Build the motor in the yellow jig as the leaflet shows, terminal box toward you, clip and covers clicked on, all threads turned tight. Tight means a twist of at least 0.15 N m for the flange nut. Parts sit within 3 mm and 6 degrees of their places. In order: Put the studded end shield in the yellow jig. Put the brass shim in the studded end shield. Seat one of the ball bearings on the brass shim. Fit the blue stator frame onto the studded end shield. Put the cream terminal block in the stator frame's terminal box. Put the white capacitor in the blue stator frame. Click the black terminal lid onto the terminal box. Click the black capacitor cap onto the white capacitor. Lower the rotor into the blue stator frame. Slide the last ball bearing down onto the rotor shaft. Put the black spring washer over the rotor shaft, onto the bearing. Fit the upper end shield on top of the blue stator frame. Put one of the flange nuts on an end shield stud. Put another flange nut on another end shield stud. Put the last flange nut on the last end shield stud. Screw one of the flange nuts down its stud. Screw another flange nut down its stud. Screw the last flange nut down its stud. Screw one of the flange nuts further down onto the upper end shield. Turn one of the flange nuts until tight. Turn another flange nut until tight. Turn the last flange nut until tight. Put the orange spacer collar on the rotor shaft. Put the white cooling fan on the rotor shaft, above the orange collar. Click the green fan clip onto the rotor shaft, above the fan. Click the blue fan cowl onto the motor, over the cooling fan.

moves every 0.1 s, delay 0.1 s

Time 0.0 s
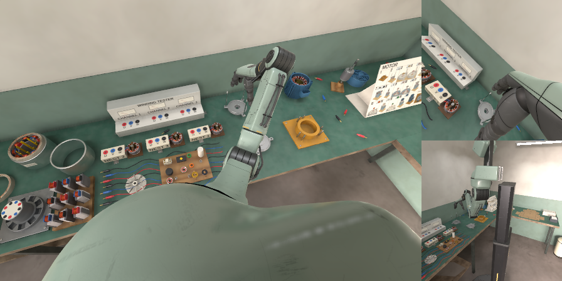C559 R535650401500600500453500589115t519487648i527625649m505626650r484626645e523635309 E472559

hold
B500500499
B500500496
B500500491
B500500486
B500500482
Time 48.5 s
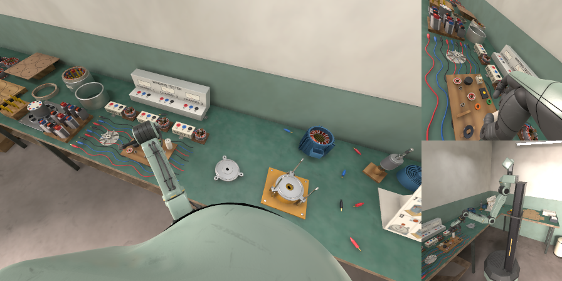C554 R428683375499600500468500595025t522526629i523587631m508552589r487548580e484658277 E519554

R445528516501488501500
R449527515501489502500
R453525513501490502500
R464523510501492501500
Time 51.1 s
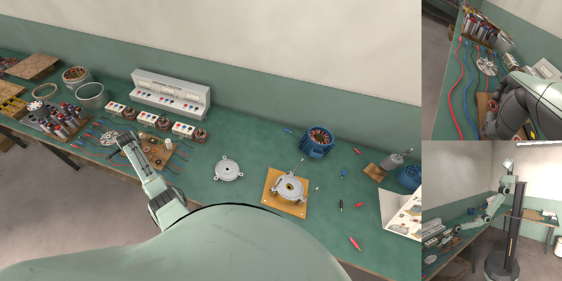C554 R394711383497600501447497584017t522531628i523581630m508552589r487548580e467646291 E519554

Rt500500501i500499500
Rt500501499i500498499m500500499r500500499
Rt500503499i500497499m500500496r500500496
Ri501496499
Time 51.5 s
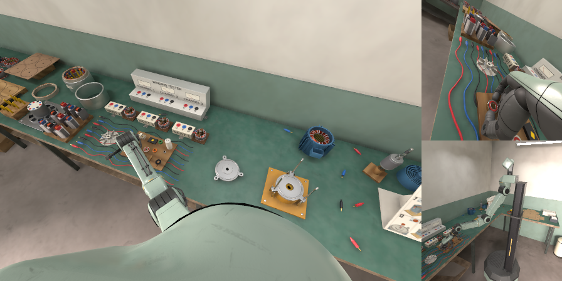C554 R394711383497600501447497584015t522531628i523579630m508552589r487548579e467646291 E519554

Rt501504499i501495499m500500496r500500496
Rm500500496r500500497
Rm500500496r500500497
Rt500503499m500500496r500500497
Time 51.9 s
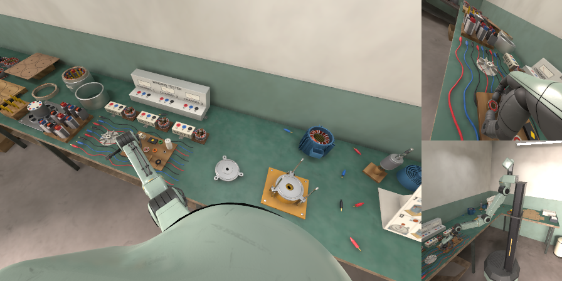C554 R394711383497600501447497584014t523533628i524579630m508553584r487549574e467646291 E519554

Rm500500496r500501497
hold
Rm500500497r500501497
hold
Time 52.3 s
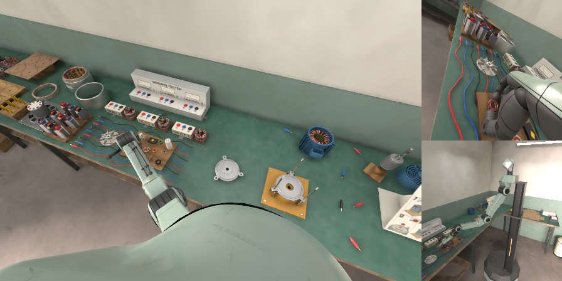C554 R394711383497600501447497584013t523533628i523579630m508553579r487549571e467646291 E519554

R502500499m500501498r500501498
R506490498
R511477497500502500500i501494498m500501499r499502499
R522470495500505500500
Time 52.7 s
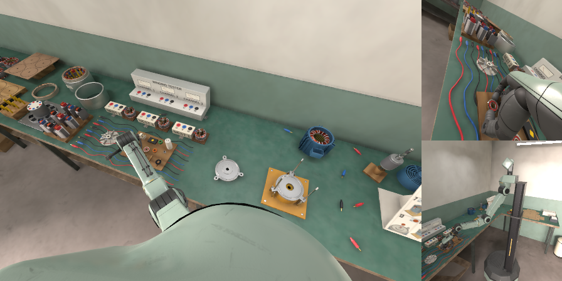C554 R395709382497600501447498584014t523533628i523579631m508553576r487550568e469647290 E519554

R533471491500507499500
R539472489500508500500
R543469488499509500500
R546467487499510499500
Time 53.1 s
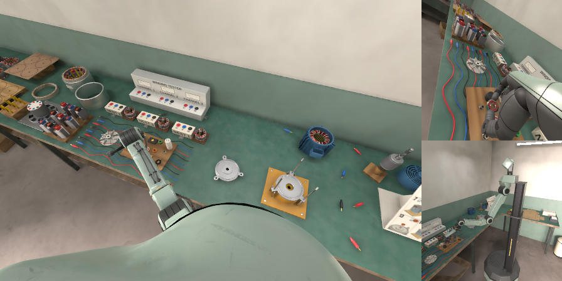C554 R407696379497600502455497589014t523533628i524579631m508554576r486552568e476653283 E519554

R549465486499510499500
R551464485499511499500
R552463485499511499500
R552463486499511499500
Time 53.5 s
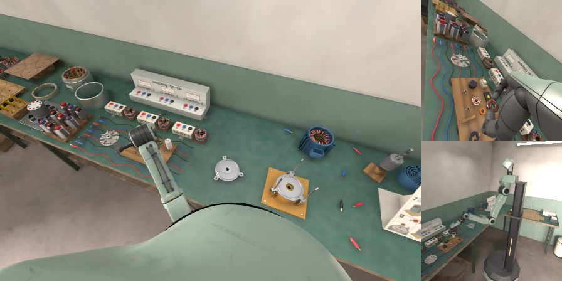C554 R429681373497600502469497595014t523533628i524579631m508554576r486552568e484658275 E519554

R552463486499511499500
R553463485499512499500
R554465485499512499500
R555468485499512499500
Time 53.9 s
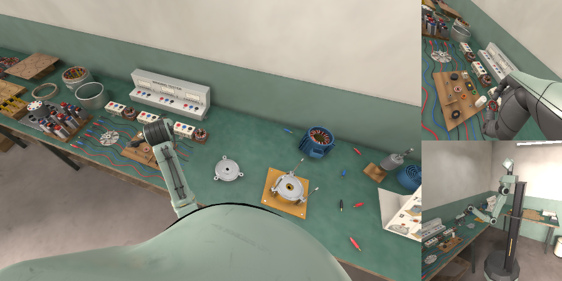C554 R452665366497600503486497599014t523533628i524579631m508554576r486552568e490660272 E519554

R557473484499512499500
R559479484499512499500
R561486483499513499500
R562491482499514499500
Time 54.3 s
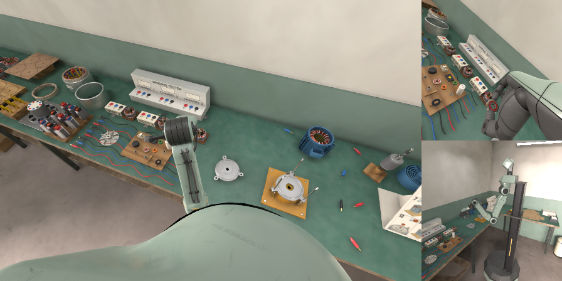C554 R476653359497600503504497600014t523533628i524579631m508554576r486552568e496661271 E519554

R563496482499514499500
R563499483500513499500
R564500482500513499500
R564499482499514499500
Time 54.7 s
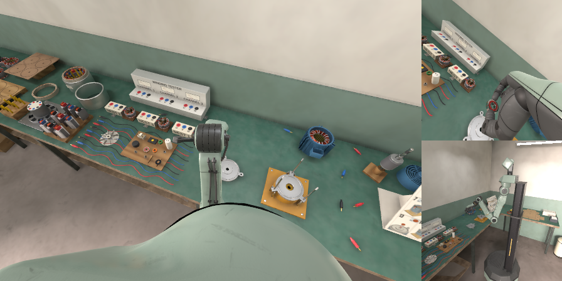C554 R503651351498600504524497597014t523533628i524579631m508554576r486552568e503663266 E519554

R563500482499514498500
R563500483499514498500
R564500483500514499500
R564499482500514499500
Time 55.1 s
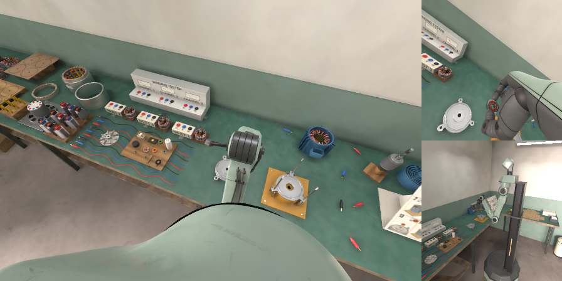C554 R531651343499600503543497590014t523533628i524579631m508554576r486552568e509664263 E519554

R564500482500514499500
R563500482500514499500
R563501482499514498500
R562505483499513498500
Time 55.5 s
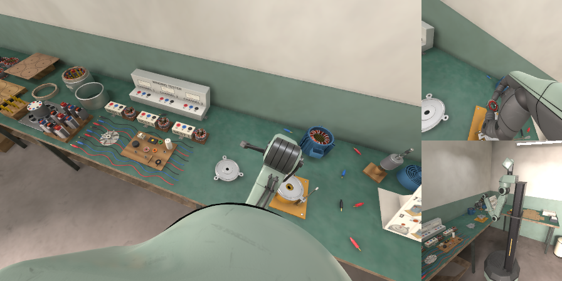C554 R558651335499600504561497579014t523533628i524579631m508554576r486552568e516663262 E519554

R557518485500512499500
R549534486500511499500
R531549491500507499500
R515559496500503498500
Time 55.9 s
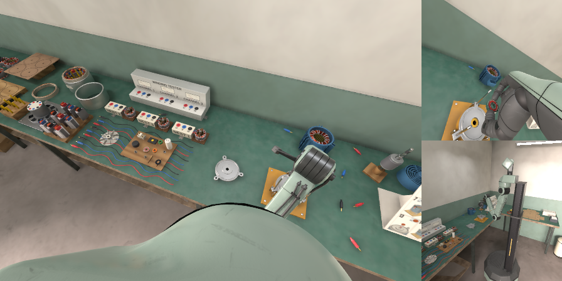C554 R583659328500600504574498568014t523533628i524579631m508554576r486552568e520663259 E519554

R505564498500502498500
R501561499
R500548500
R500533500
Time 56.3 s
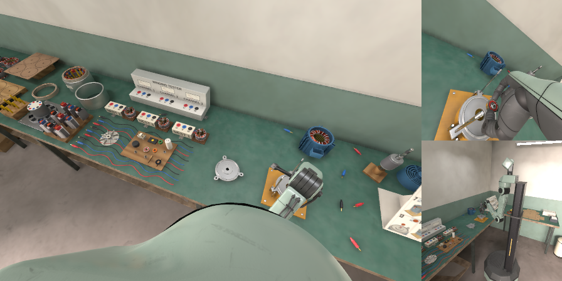C554 R587685327501600503576497565014t523533628i524579631m508554576r486552568e510665249 E519554

R500516500
hold
R500500500
hold
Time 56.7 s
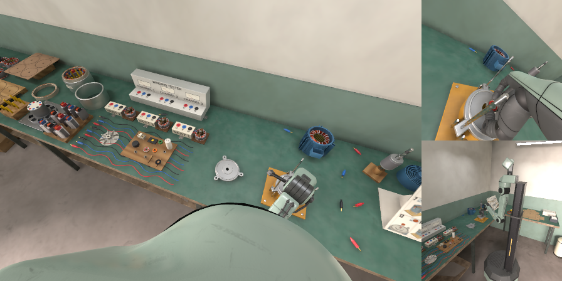C554 R587694327501600503576497565014t523533628i524579631m508554576r486552568e507666246 E519554

R500502500
R499506501
R499509501499499499500
R499509501
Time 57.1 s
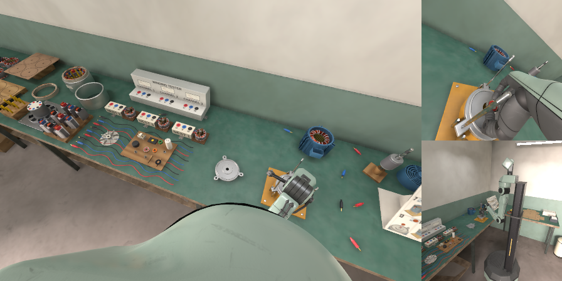C554 R587695327501600503576497565014t523533628i524579631m508554576r486552568e507666246 E519554

R500507500500500500500
R500504500
hold
R500503500
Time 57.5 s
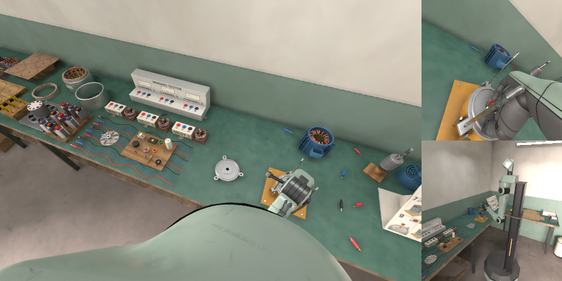C554 R587698328502600503576497565014t523533628i524579630m508554576r486552568e507666246 E519554

hold
Rt500502499i500496499
R500501500t500501500i500499500
R500500500t500499500i500501500
hold
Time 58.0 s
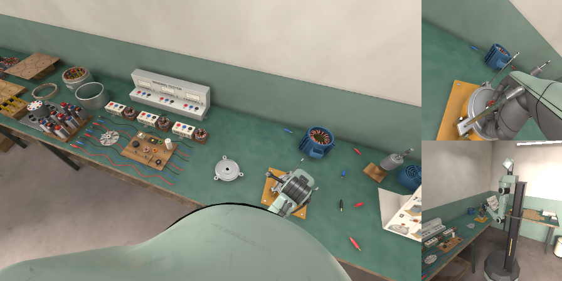C554 R587697328502600503576497565014t523533629i523579631m508554576r486552568e507666246 E519554

R500499500t500499500i500501500
R500493500t500498500
R500489500t500496500i500503500
Rt500498500m500499505r500498504
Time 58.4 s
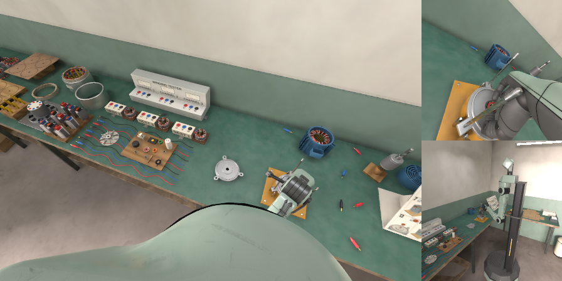C554 R587696327502600503576497565016t523532629i523580631m508554576r486552568e507666246 E519554

R500497500t500499500m500498508r500499506
Ri499501500m500498509r500499506
R500500500m500500507r501499506
Rt500502500i500498500m500501506r501498507
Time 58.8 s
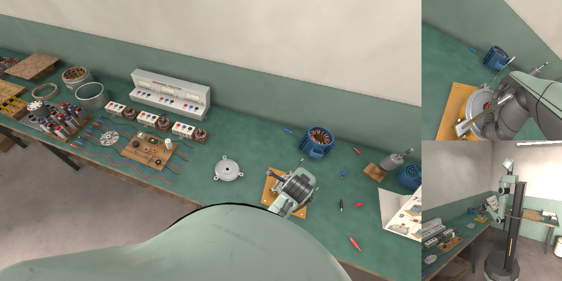C554 R587694327502600503576497565019t522529629i523583631m508552584r486551573e507666246 E519554

R501501500500500501500t500506500i501494500
R502501499499500502500t500509500i501491500
R502500499t500510500i501495500
Ri501495500
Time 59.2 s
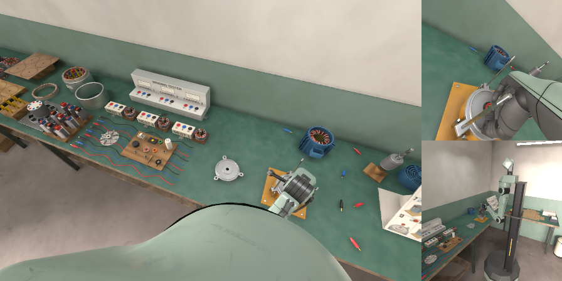C554 R587695327501600502576498565012t522534629i523578631m508553589r487549580e508666247 E519554

Rt500497499i500497499r500500499
Rt501506495i502487494m500500497r500500497
Rt500496500i500498500m499500500r499500500
Rt500501501r500500501
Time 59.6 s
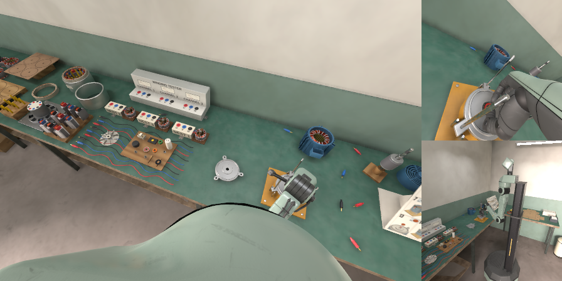C554 R587695327500600502576498565003t523539627i524571629m508553589r487549579e508666247 E519554

Rt499498502i499504503m500500502
Rt501509497i502491496m500500498r500500498
Rt500500501i500501500m500500501r500499500
Rt500500501i499503501m500500501r500500501
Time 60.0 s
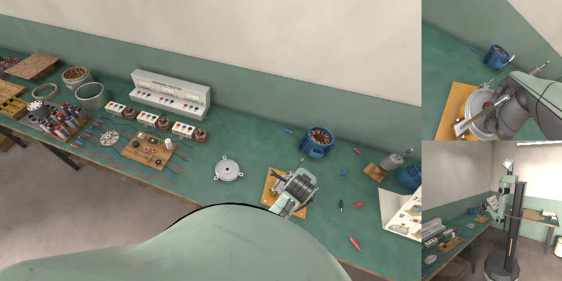C554 R587695327500600502576498565001t523541628i525569630m508553589r487549579e508666247 E519554

hold
R500501500
R500506500
R500510500500500501500
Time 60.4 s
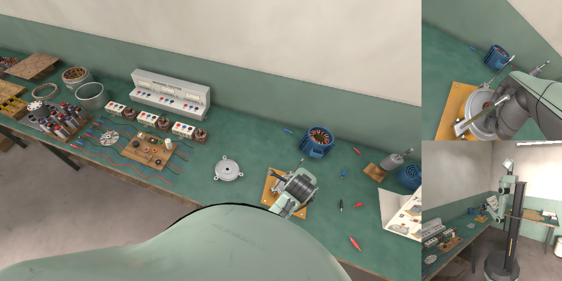C554 R587695327500600502576498565002t523541629i524571630m508553590r487548580e508666247 E519554

R500512500
R499515500
R499516499i500501502
R499518499t500500501
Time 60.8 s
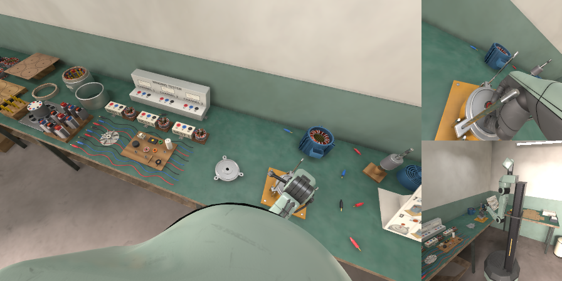C554 R588698328500600503576498565001t523542627i524571629m508553590r487549580e508666247 E519554

Rt500504500i500497500m500500498r500500498
R498517499t501508498i501493498m500499496r500500496
R498517499t502513496i502488496
Rt502511497i502489497m500500496r500500496
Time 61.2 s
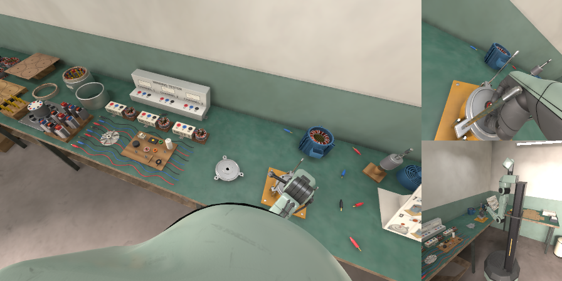C554 R588698328500600503576497565000t522546624i525568626m508552588r487549578e508666247 E519554

R496512498499499501500t501506499i501494500m500500497
R496505498t500499501i499501502m500500499r500500499
R497497499t499487504i497511504m500500504r500500503
R498487499t499480505i496518505m500500503r500500505
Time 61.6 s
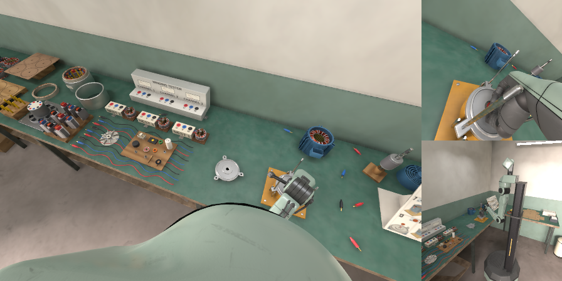C554 R588698328500600503575498566000t523550624i526565625m508552584r487549575e508666247 E519554

R500478499t499481504i497518504m500500503
R500478499i499509502m500500503
R500484500t500496500
R501492501
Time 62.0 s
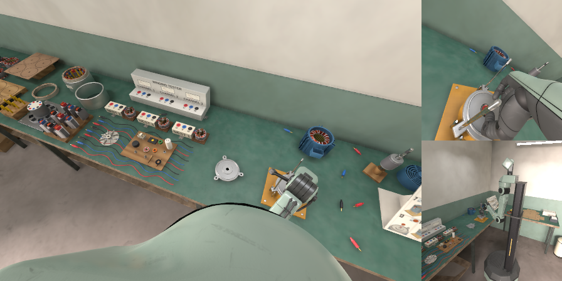C554 R587691327500600503575498566019t522530629i523584630m508552588r487549579e509665248 E519554

hold
R500500500
hold
hold
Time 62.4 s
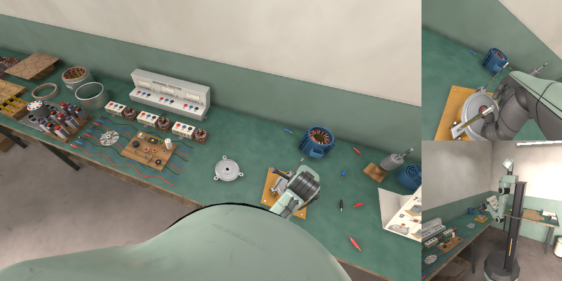C554 R587689327499600503575499566020t522529629i523584631m508552590r487549579e510665248 E519554

R500500500t500494507i499511504m499503506r500500502
Rt500473517i499530506m498519530r499502518
Rt499450512i502558500m497561545r497534549
Rt496440494i505553495m498590531r495578551
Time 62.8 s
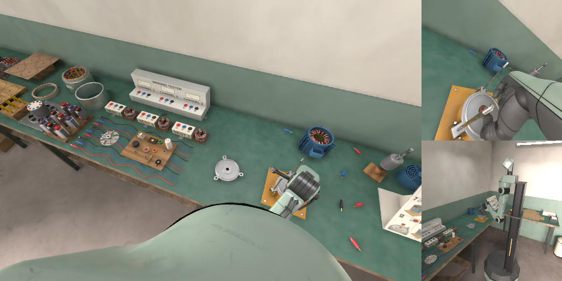C554 R587689327499600503575499566036t522521637i522596635m507556600r487548584e510665248 E519554

Rt496454482i505539489m499578508r497596525
Rt498476483i503517492r501571497
Rt500492491m500519492r502532489
Rr501515491
